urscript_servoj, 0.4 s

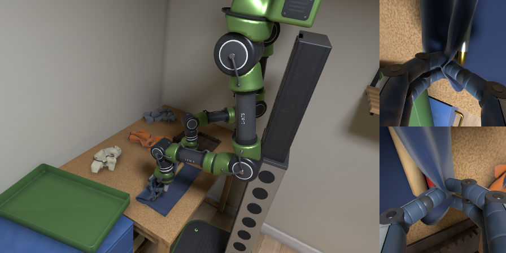R joints -39 -17 101 10 -94 46, 317 -60 81, 43 -6 -90, 89 -12 43, 0, tips 0 -5 141, 12 11 145, -12 12 144. L joints -5 -23 104 -1 -98 -3, 324 200 74, 39 -5 -92, -91 12 -40, 0, tips 0 11 144, 12 -5 145, -12 -4 147. Torso joints 816. Base. Camera -36 956 939, 25 -81 -52, -92 -37 13
servoj([-0.6802, -0.2982, 1.7593, 0.1811, -1.6344, 0.8091]) # right
rq_move(255) # right
set_thumb([0.000, -0.005, 0.141]) # right
set_index([0.012, 0.011, 0.145]) # right
set_middle([-0.012, 0.012, 0.144]) # right
servoj([-0.0810, -0.4006, 1.8151, -0.0161, -1.7030, -0.0519]) # left
rq_move(255) # left
set_thumb([0.000, 0.011, 0.144]) # left
set_index([0.012, -0.005, 0.145]) # left
set_middle([-0.012, -0.004, 0.147]) # left
set_torso([0.816])
set_base([0.000, 0.000, 0.0000])

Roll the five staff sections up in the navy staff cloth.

servoj([-0.6209, -0.2591, 1.7757, 0.1826, -1.7095, 0.7660]) # right
set_thumb([0.000, 0.007, 0.135]) # right
set_index([0.012, 0.000, 0.140]) # right
set_middle([-0.012, 0.001, 0.140]) # right
servoj([-0.0876, -0.3516, 1.8374, -0.0116, -1.7668, -0.0465]) # left
set_thumb([0.000, -0.007, 0.135]) # left
set_index([0.012, 0.009, 0.139]) # left
set_middle([-0.012, 0.013, 0.138]) # left
